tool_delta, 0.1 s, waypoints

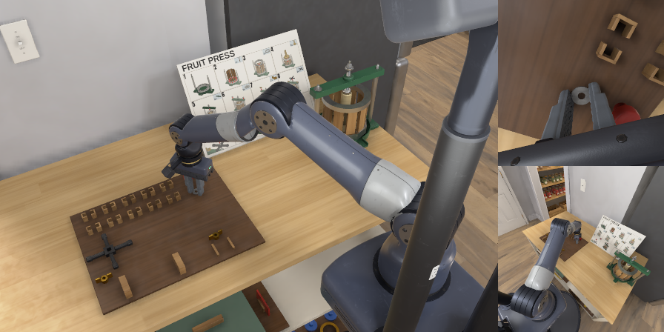R -197 1021 999, 0 100 1, -93 -1 37, 22. Base. Camera 1041, -3 68 73, 100 4 0

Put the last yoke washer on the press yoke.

R491489475500500500494 B500500500
